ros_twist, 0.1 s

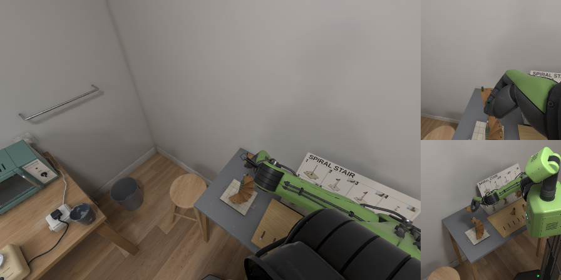R 412 -379 306, 51 12 -85, 30 -95 5, 4, tips 15 32 125, 16 58 126, 6 44 67, -10 41 60. Base. Head -29 46. Camera 121 -39 873, 61 -33 -72, -48 -88 0

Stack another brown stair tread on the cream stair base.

twist: {linear: {x: 0.000, y: -0.001, z: -0.114}, angular: {x: 0.00, y: 0.00, z: 0.00}}
gripper: {position: 0.000}
thumb: {thumb_x: 0.000, thumb_y: 0.000, thumb_z: 0.000}
index: {index_x: 0.000, index_y: 0.000, index_z: 0.000}
middle: {middle_x: 0.000, middle_y: 0.000, middle_z: 0.000}
ring: {ring_x: 0.000, ring_y: 0.000, ring_z: 0.000}
cmd_vel: {linear: {x: 0.000, y: 0.000}, angular: {z: 0.00}}
head: {pan: 0.00, tilt: 0.00}
